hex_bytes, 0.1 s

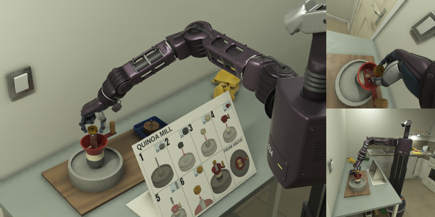R -215 976 1302, 2 100 0, -100 2 4, 23, tips 12 15 104, 13 64 105, 6 37 60, -8 34 53, -18 32 48. Base. Camera 1175, 0 57 82, 100 -1 0

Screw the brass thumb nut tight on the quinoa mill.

7F68057FE7EE7EE66CB70800800800800800800800800800800800800800800800800800800
